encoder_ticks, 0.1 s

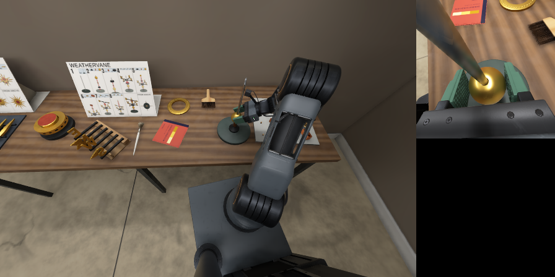R joints 35 38 109 60 71 34, 471 -101 133, 29 80 -53, 94 -35 0, 58. Torso joints 464. Base. Camera 8 151 717, 52 -12 -84, -22 -98 0
2448,2477,3287,2732,2860,2437,58,464,0,0,2048

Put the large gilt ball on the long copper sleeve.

2449,2476,3286,2731,2860,2438,72,464,0,0,2048
